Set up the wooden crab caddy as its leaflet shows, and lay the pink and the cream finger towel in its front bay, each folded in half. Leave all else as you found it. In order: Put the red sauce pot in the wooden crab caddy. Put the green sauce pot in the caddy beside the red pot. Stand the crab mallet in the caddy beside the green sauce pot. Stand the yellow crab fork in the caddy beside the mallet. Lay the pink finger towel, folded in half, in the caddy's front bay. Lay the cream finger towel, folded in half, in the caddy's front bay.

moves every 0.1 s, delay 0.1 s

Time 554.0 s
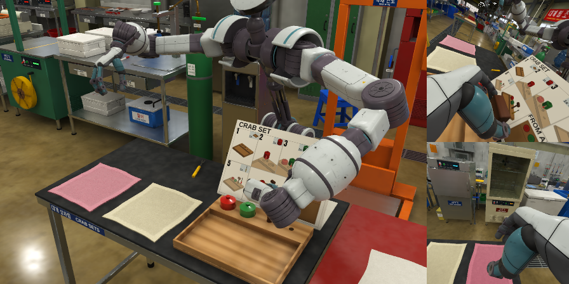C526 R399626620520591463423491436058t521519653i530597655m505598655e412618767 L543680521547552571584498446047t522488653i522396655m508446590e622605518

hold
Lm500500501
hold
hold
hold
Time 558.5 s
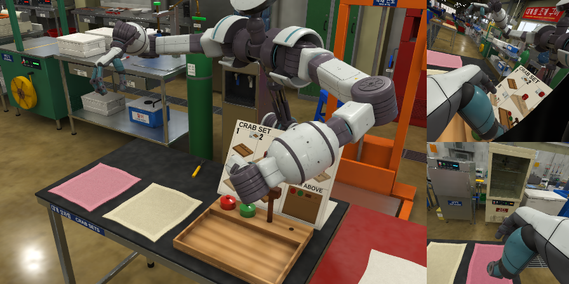C526 R399626620520591463423491436058t521519653i530597655m505598655e412618767 L529663526554557561570509429059t522497653i522388655m508446593e611601515

L470491544500517508500t500490494i501511488e470495494
L472496544500517508500t501489487i502510483e467497494
L474498543500517508500t502489483i502509486e467498495
L476502543499517508500i502509492e465499496
L477504542499517507500t501494491i501510497e463498497
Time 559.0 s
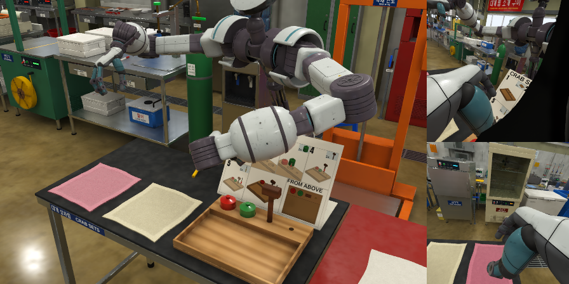C526 R399626620520591463423491436058t521519653i530597655m505598655e412619767 L515659549562566542542517411033t523480642i524407638m508446593e594598512

L479506541499517507500t501493496i501506499e461499498
L480508540498517507500t500490498i501505500e461501499
L481508538498517507500i500505500e459500501
L482510537498518506500t500494500i500504500e456500503
L483511536498518505500t500499500e455501505
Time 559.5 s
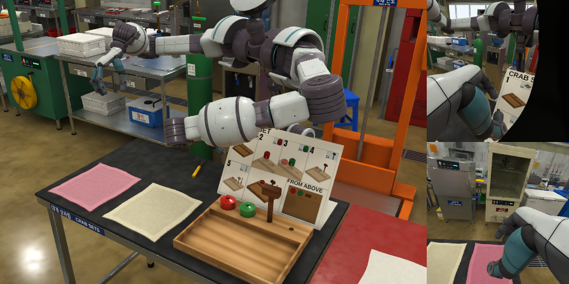C526 R399626620520591463423491436058t521519653i530597655m505598655e412619767 L505663570563575519509518402016t524468633i526417635m508446593e573598512

L484513535498518505500t500499500i500501500e455503507
L485514534498518505500t500499500e454503509
L486514533498518505500t500501500i500501500e456503510
L488515532498518505500t501498499i501504499m500500498e456504512
L488514531497518505500t500500499i500501500m500499500e455503515
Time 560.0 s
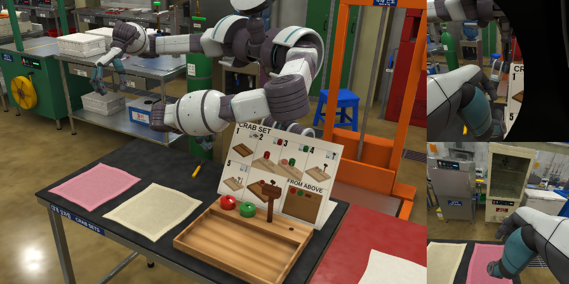C526 R399626620520591463423491436058t521519653i530597655m505598655e412618767 L497670587559581495474514405012t524465633i526420635m508446593e548599517

L489515530497519504500t500497499i500502499m500500499e455504517
L490516529498519503500t500499500i500498500m500500501e456506519
L490517527498519503500i500498500e458506520
L490517526498518503500e459506522
L492518525498518503500e461507523
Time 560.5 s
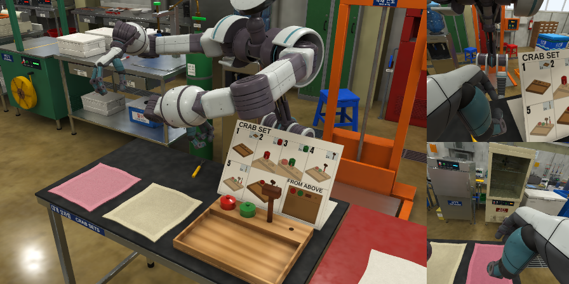C526 R399626620520591463423491436058t521519653i530597655m505598655e412618767 L491679602547584473442507419010t524464633i526421635m509446592e525602527

L493518523498519503500e462507524
L493518522498519502500e464508525
L493518521499519502500e466509527
L493518520499519502500e468508527
L494519518499519502500e470509527
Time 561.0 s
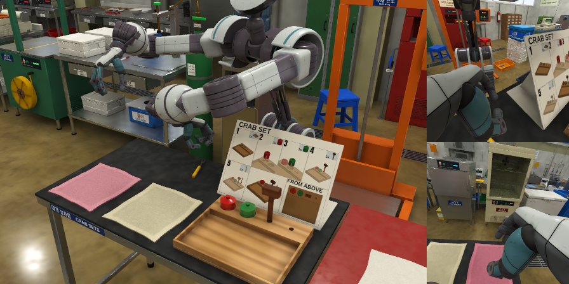C526 R399626620520591463423491436058t521519653i530597655m505598655e412618767 L486688613532584457417502444011t524464633i526420635m509446593e505606541

L495519517499519501500e473510527
L495518515499519501500e475509527
L496519513499520501500e477509526
L497520511500520500500e480510524
L497518509500519500500e483508522
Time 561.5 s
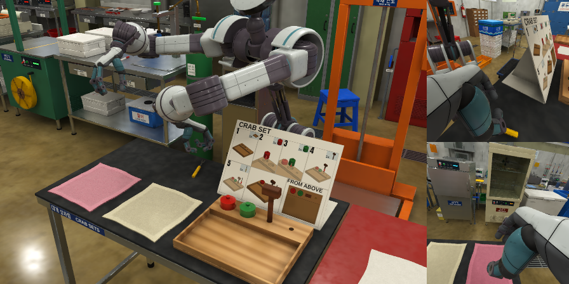C526 R399626620520591463423491436058t521519653i530597655m505598655e412619767 L483699621513584447403500476011t524464633i526420635m509446593e491611556

L498519506500519500500e486508520
L499519504501519500500e488507517
L499517501501517500500
L500514500501514500500
L500509499501511500500
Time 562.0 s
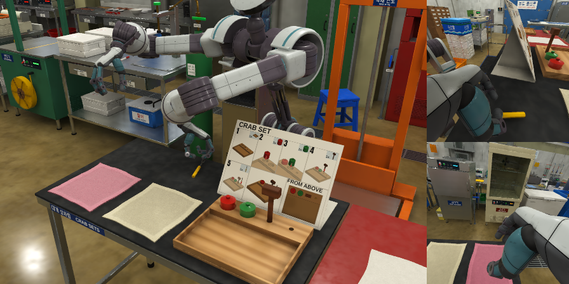C526 R399626620520591463423491436058t521519653i530597655m505598655e412619767 L481709624495584447401501510011t524464633i526420635m509446593e484615566

L500505500
L500502500500502500500
hold
hold
L500508496
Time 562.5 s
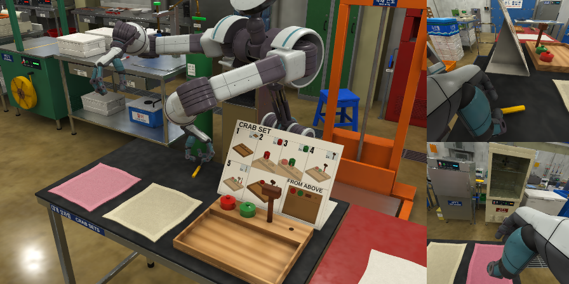C526 R399626620520591463423491436058t521519653i530597655m505598655e412618767 L481711624490585448402501521011t524464633i526420635m509446593e483616568

L499517493
L499521491
L499519492
L500512495
L500504499500500500500
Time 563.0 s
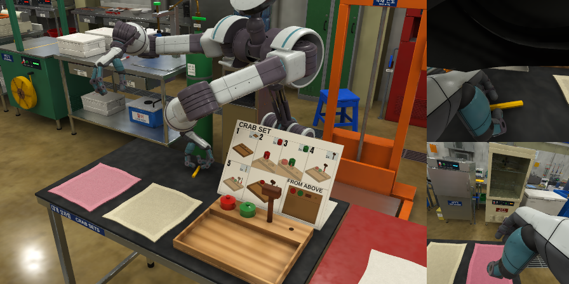C526 R399626620520591463423491436058t521519653i530597655m505598655e412618767 L480719621490585448402501520011t524464633i526420635m509446593e484620567

Lt500500501
Lt500499500i500501500
Lt500495500i500504500
hold
Li500504500
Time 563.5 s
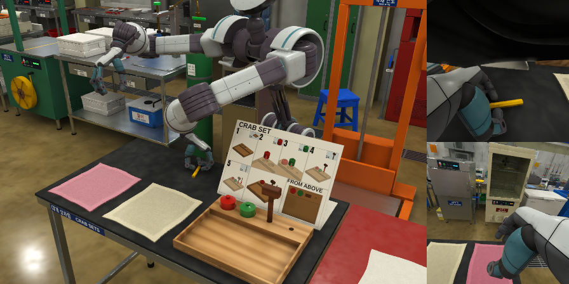C526 R399626620520591463423491436058t521519653i530597655m505598655e412618767 L480720621490585448402501520009t524463633i526421635m509446593e485621567

Li501504500
Lt500499500i501504500
Lt500498500i501504500
Lt499497500i500504500
Lt500496500i500504500
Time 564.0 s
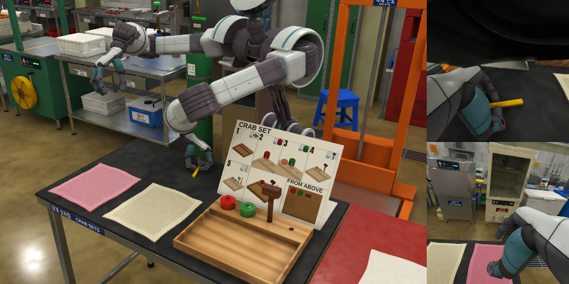C526 R399626620520591463423491436058t521519653i530597655m505598655e412618767 L480720621490585448402501520002t525459633i527427635m509446593e485621567

Lt500500499i500501500
Lt500498498i500502498m500500497
Lm500501496
Lt500496499i500503499
Lm500500496
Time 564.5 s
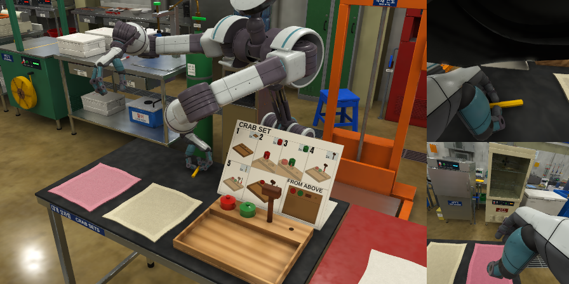C526 R399626620520591463423491436058t521519653i530597655m505598655e412618767 L480720621490585448402501520000t524458632i527429635m509446590e485621567

Lm500500496
Lt501498500m500500496
Li500502499m500500497
L500499500m500499498
L500493500t500498499m500499500e499493500
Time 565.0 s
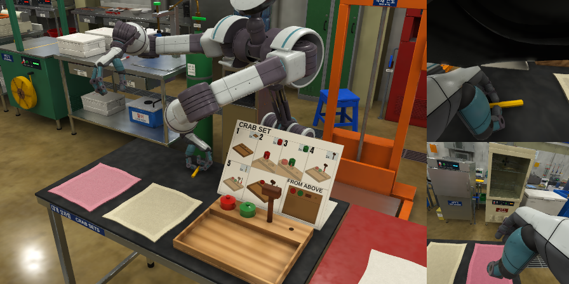C526 R399626620520591463423491436058t521519653i530597655m505598655e412618767 L480720621490585448402501520000t524457633i527429635m509446585e485621567

L500485499500499500500e499488498
L500478499500498501500e502484493
L501473497501496502500e506483488
L502465493504492504500e515475476
L505459489506487506500
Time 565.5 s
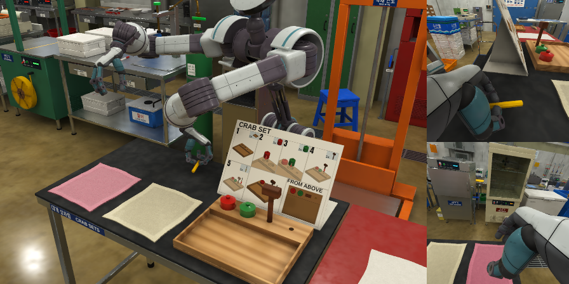C526 R399626620520591463423491436058t521519653i530597655m505598655e412618767 L480711620490585448402499518000t524457633i527429635m509445584e485614564

L508456482506485508500
L510457477506484509500
L513460472507484510500t501497499i501503499e551470453
L515463467507484510500m500500499e559471453
L518467462506484509500t501496499m500500498e567475454
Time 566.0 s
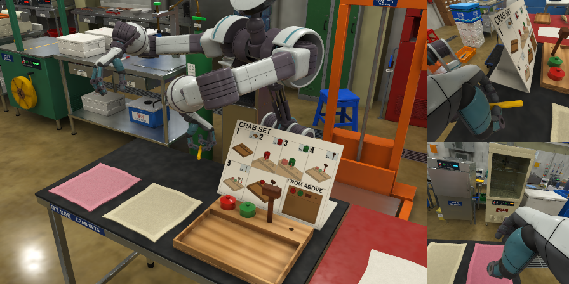C526 R399626620520591463423491436058t521519653i530597655m505598655e412618767 L485689611489589456402484491000t524457633i527429635m509445585e504599542

L520471458506484509500i500504499m500500497e574480458
L521474455506484510500i500504498e581483462
L523476454506485510500e587488467
L524479453505485510500e590493474
L524481453505486510500e592496481
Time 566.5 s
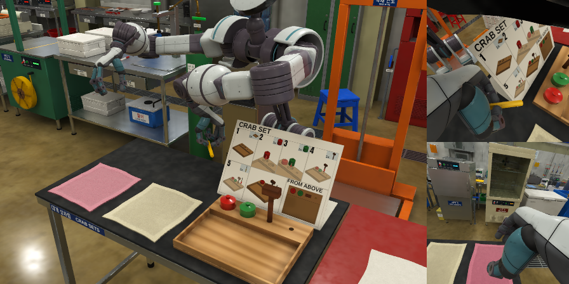C526 R399626620520591463423491436058t521519653i530597655m505598655e412619767 L494674588484592464413470461000t524457633i527429636m509445582e545589519

L524484453505486511500e592501489
L525486453504486511500e591504496
L526486451504486511500e590505504
L527488451505487510500
L528489450505487511500
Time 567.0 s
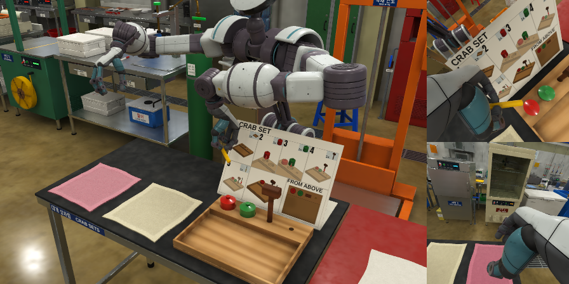C526 R399626620520591463423491436058t521519653i530597655m505598655e412618767 L506665563475591468434460437000t524457633i527429635m509445582e594589513

L528491450504487511500
L529492450504487511500
L529493450504487511500
L530494451504487512500
L530496451504488512500
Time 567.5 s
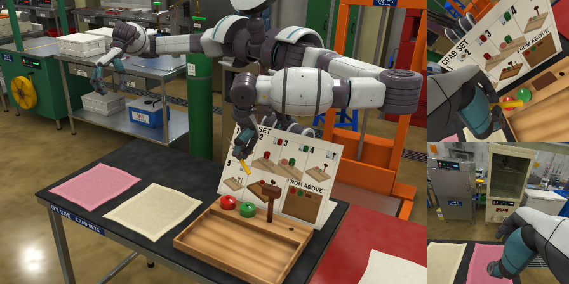C526 R399626620520591463423491436058t521519653i530597655m505598655e412618767 L520660536464589470460457419000t524457633i527429635m509445582e634597523

L532497451504488512500
L533498451504488512500
Re500500501 L533499453505488513500e536513529
L534500454505488513500e532514528
L536503456505488513500e528513527
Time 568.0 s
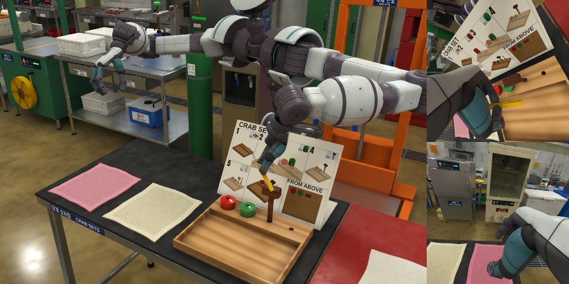C526 R399626620520591463423491436058t521519653i530597655m505598655e412618767 L535659510452582470489460409000t524457633i527429635m509445582e659603539

L538506459505489514500e526511527
L539511468506489514500e526512529
L538515480506488514500e527512531
L531522500506489515500e528515535
L522528519507490515500e529517540
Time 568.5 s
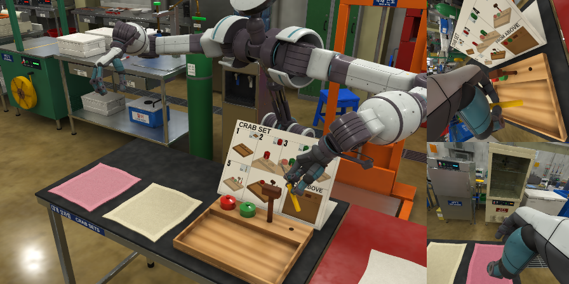C526 R399626620520591463423491436058t521519653i530597655m505598655e412619767 L554663491439572468517473405000t524457633i527429635m509445582e673610553

Re500501499 L512535533508490515500e525521541
L505538537508490515500e522523541
L501543535508492514500e516525535
L500547529508493513500
L499542519507495511500e504531521
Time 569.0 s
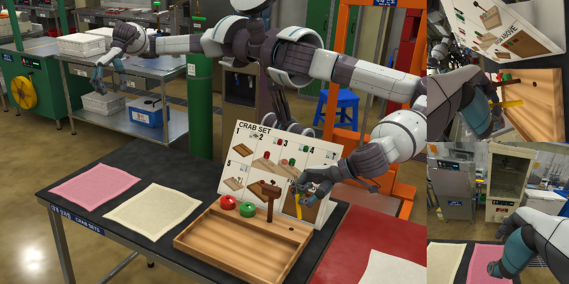C526 R399626621520591463423491436058t521519653i530597655m505598655e412619767 L560681505427560466539494408000t524457633i527429635m509445582e686621573

L499534511506496509500e499536517
L498520506e497527510
L499508503e498511503
Le499501499
L500500500501500500500
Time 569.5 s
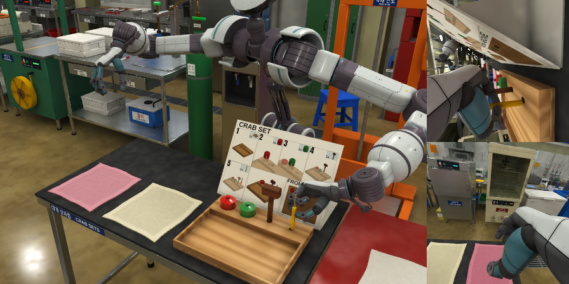C526 R399626620520591463423491436058t521519653i530597655m505598655e412619767 L559695510422553466544507411000t524457633i527429635m509445582e686634580

hold
hold
L500501502
L499502503501500501500e499510505
L499505502e497515505
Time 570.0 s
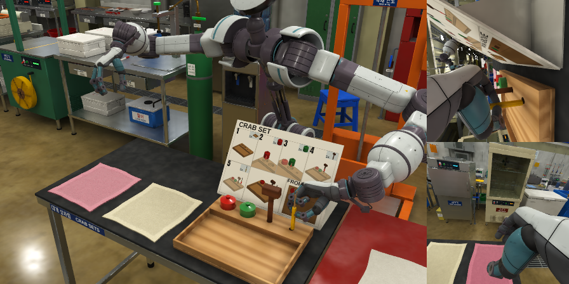C526 R399626620520591463423491436058t521519653i530597655m505598655e412619767 L559695511422553466544508411000t524457633i527429635m509445582e686634580

L499507501e497515505
L500510501501500500500e496514503
L500512500e496515504
L500512500e495515503
L500511500e496514504
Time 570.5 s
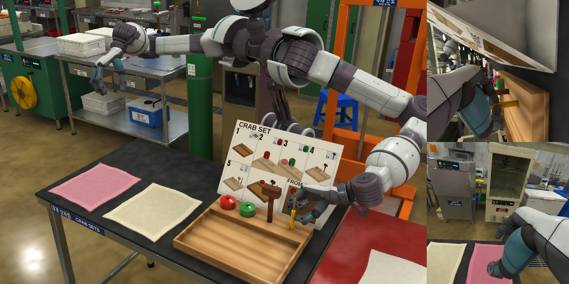C526 R399626620520591463423491436058t521519653i530597655m505598655e412619767 L559699511422553467545510411000t524457633i527429635m509445582e685642583

L500507501
hold
L500501500
hold
Lt500497499i500503499
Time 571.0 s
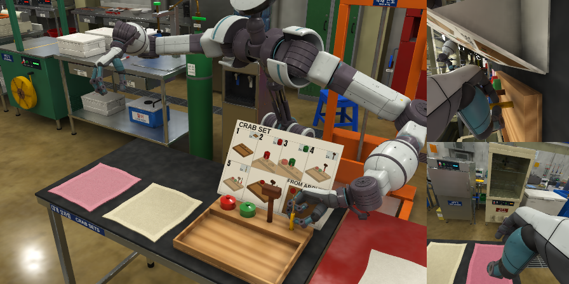C526 R399626620520591463423491436058t521519653i530597655m505598655e412619767 L559702512422553467545510411000t524457633i527429635m509445582e684646584

Lt500499500i500501500
Lt500501500i500499500
hold
Lt501501500i500499500
Lt501502500i500499500
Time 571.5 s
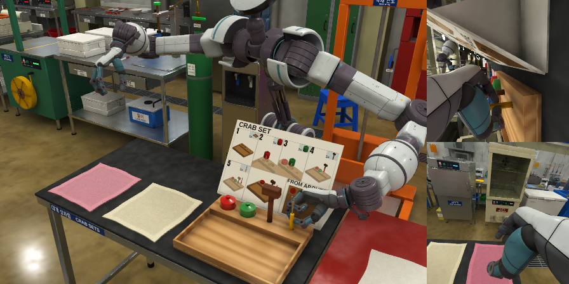C526 R399626620520591463423491436058t521519653i530597655m505598655e412619767 L559702512422553467545510411001t524458633i527428636m509445582e684646584

Lt500504500i499496500m500500501
Lt500506500i499492500m500501505
Lt500504500m500500507
Lm500500508
Lm500500506
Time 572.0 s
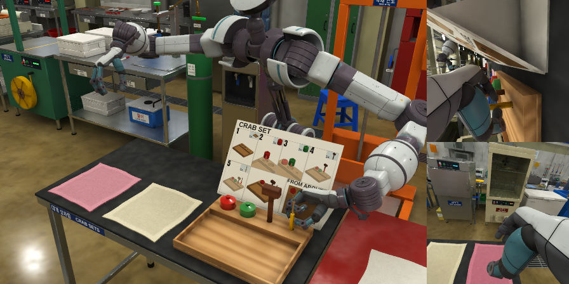C526 R399626620520591463423491436058t521519653i530597655m505598655e412619767 L559702511422553467545510411009t524463633i526422636m509446586e684646584

Lm500500504
hold
Lm500500501
Lm500500501
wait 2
L505494502
L510488504
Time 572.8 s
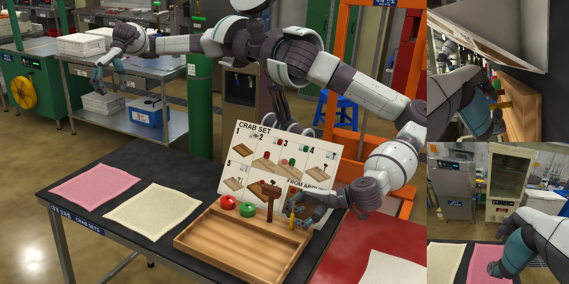C526 R399626620520591463423491436058t521519653i530597655m505598655e412619767 L559702511422553467545510411010t524464633i526420636m509446593e684646584

L514483506
L516481508
L514482507
L511486505
L506493503
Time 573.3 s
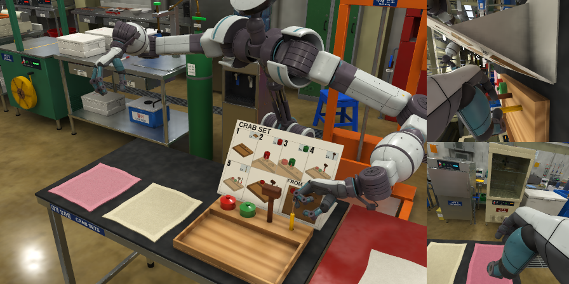C526 R399626620520591463423491436058t521519653i530597655m505598655e412619767 L566694514422553467545510411010t524463633i526420636m509446593e688643591

hold
L500500499
hold
hold
Lt500503505i498495507
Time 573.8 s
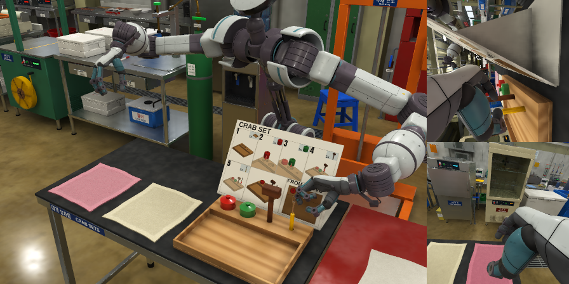C526 R399626620520591463423491436058t521519653i530597655m505598655e412619767 L568692515422553467545510411010t524463633i526420636m509446593e689642592

Lt500515515i496480516
Lt500534520i496462518
Lt498543513i498462510
Lt500533505i500471501
Lt498518499
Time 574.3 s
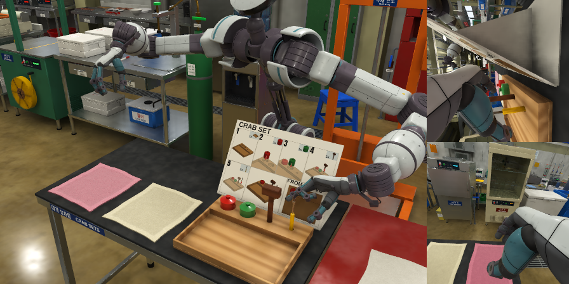C526 R399626620520591463423491436058t521519653i530597655m505598655e412619767 L568692515422553467545510411068t523501654i521380655m509446593e689642592

Lt499507499
Lt498504499
hold
Rt500496501i499505501m501494498
Rt500487501i497515501m501475485
Rt501479501i494526500m502460461
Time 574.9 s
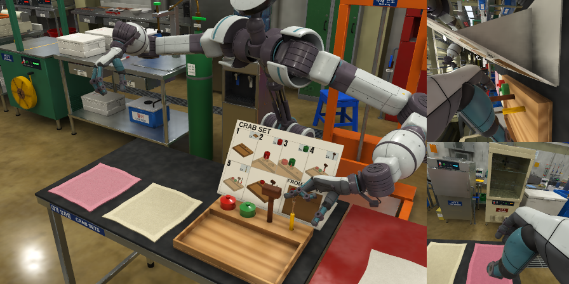C526 R399626620520591463423491436060t521517654i530600655m506594653e412619767 L568692515422553467545510411085t521514652i522370653m509446593e689642592

Rt501476499i493525498m502466449
Rt500480497i494515497m502481459
Rt500487497i497507497m501495476
Rm501499490
Rm500500495
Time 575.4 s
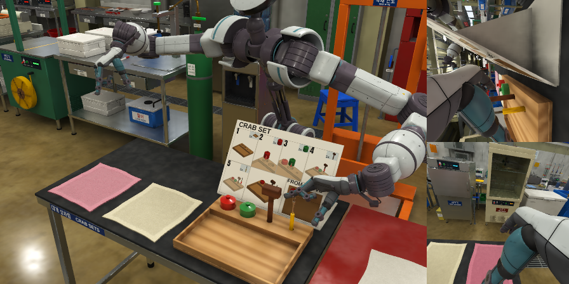C526 R399626620520591463423491436081t522488652i522625654m508554597e412619767 L568692515422553467545510411086t521514652i522370653m509446593e689642592

hold
Rm500500499
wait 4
R496509498501499501500t500507501i500498500 L500496500503500498500t500493502i500502501
R491519495502499502500t500511501i500494500 L499492501507499496500t500490502i500505502
R486529493503499503500t500513501i500492500 L496485501510497493500t500487501i500508502
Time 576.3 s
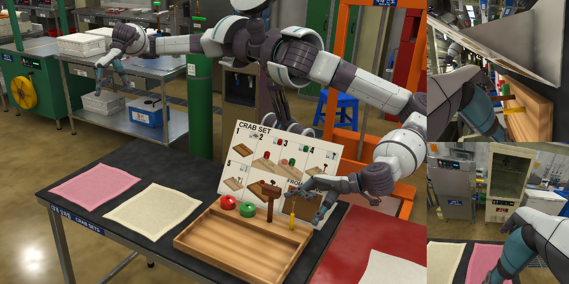C526 R398628620520591464424491436078t522489652i522621655m509554593e412619767 L568691515423555468545512411082t522511653i522371653m509446593e689641592

R483534492503499503500t500512501i500492499 L494479501513496492500t500488500i500510501
R482536492502498503500t499511500i499492499 L492472503515496491500t500490499i500510500
R482537492502498503500t499511500i499491500 L491468504515495490500t500491500i500510500
R482537492503498503500t500511500i500490500 L489465505514494489500t500490500i500510500
R481537492503498503500t500511500i500489500e499509491 L486464506514494489500t499489500i499511500
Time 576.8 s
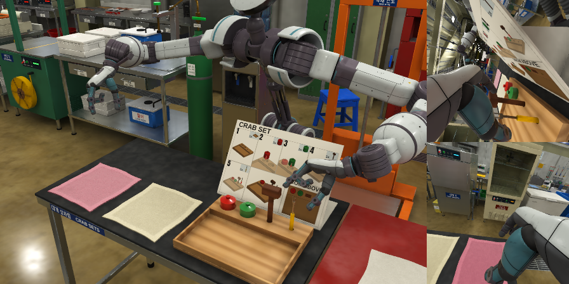C526 R389647616516594469426491433053t521508653i521608655m509554593e412625764 L565678517437575478555523420057t522494653i522387655m509446593e690627583

R481537492503498503500t500511500i500489500 L483463507514494489500t499488500i499511500e495476480
R481536492503498503500t500510500i500489500 L481461507514493489500t500490500i500511500e492479478
R482537491503497502500t500509500i500495500 L478461509513493488500t500491500i500511500e491480477
R481535492503497503500t500502500i500495500 L475460510512492488500t501492500i501511500
R481537492504497503500t500502500i500496500 L471461511512491488500t501496499i501506499m500500499
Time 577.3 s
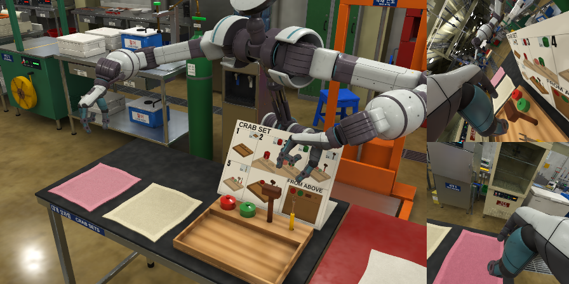C526 R378666612514596476430492429031t521522653i521594655m509554593e411631758 L556659522459591491571526434033t521479653i521404655m509446593e687613572

R481535492504497503500t500503500 L467460513511491488500t500503500i500501500m500499500
R481536492504497502500t500503500i500496500m500500499 L463463514510491488500t500501500i500501500
R481537492504496502500t501509499i501491499m500500497 L459465515510490488500t500499500i500502500m500500501
R481537492504496502500t500501500i500500499m499500500 L455468516509489488500t500488498i501512498m500500498
R482537492504496503500i500502500m500500501 L452472518508489488500t500499500i500501500m500501500
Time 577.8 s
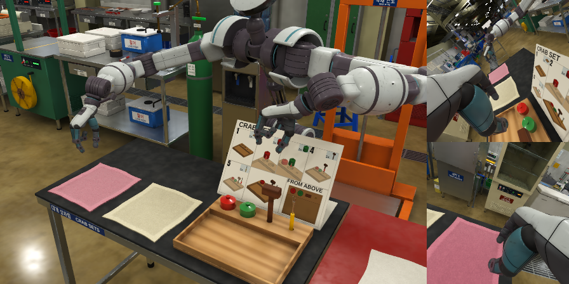C526 R368686609512598484436495424022t522528653i522586655m509554591e410638750 L539639531483598503586517452029t522476653i522409655m509445593e675604554

R483537492504495503500 L449477518506489489500t500499500i500501500
R484536493504495502500 L448482518505489490500i499495501
R488532494504495502500 L447487518504489491500t500501501m500500501
R492525496503496502500 L446491518503489492500e445492461
R496513498502498502500 L446496518503488492500e444489466
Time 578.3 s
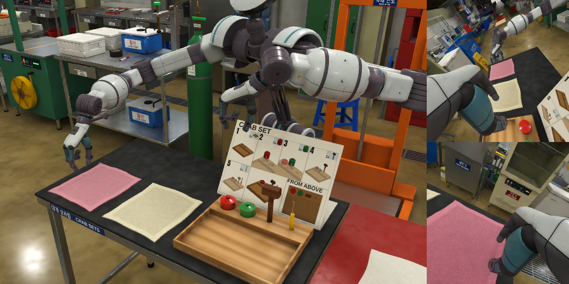C526 R360704605510599493443500418026t521526653i522590655m509554593e409643739 L513630541502599510596501471025t522474653i522411655m509446593e650599532

R499504500 L446499518502488493500e441488470
L446505519501488493500e439491473
L446509518500488494500e439492477
L446511516500488495500e440490482
L448513516500488495500
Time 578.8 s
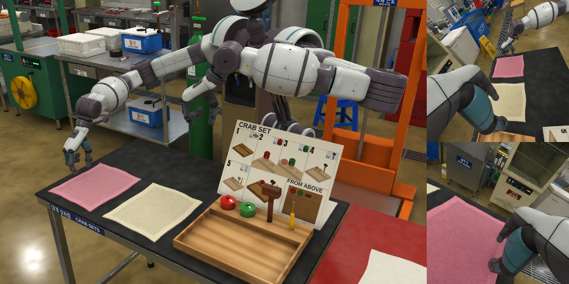C526 R359707605508599494444500417026t521526653i522590655m509554593e409644738 L485631552514598514599487493026t521474654i522410655m509446593e617594517

L449517516499488496500
L450522515498488497500
L450523514498488498500e443497496
L451525514498487498500e443497499
L453527513498487498500e446500501
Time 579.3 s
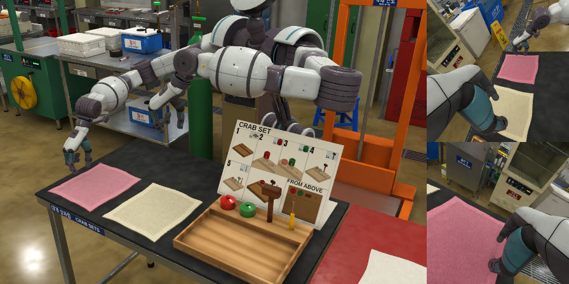C526 R359706605508599494444500417026t521526653i522590655m509554593e409644738 L458641561518597515597480515026t521474654i522410655m509446593e584591512

L455529513497487499500e446502504
L455530512497487500500
L456533512497487500500
L458535511497487501500
L459537511496486502500e453512512
